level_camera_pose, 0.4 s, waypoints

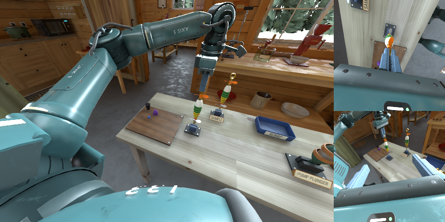R 393 109 0, -44 28 85, 88 -3 47, 110. L 141 219 388, 0 100 0, -40 0 -91, 4. Base. Head 28 41. Camera 473, 0 66 75, 100 0 0
R598527250456528585588497547110 L535555347500600500460500409004 B500500500 E500500

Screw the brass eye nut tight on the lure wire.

L535555347500600500460500408000 E499500
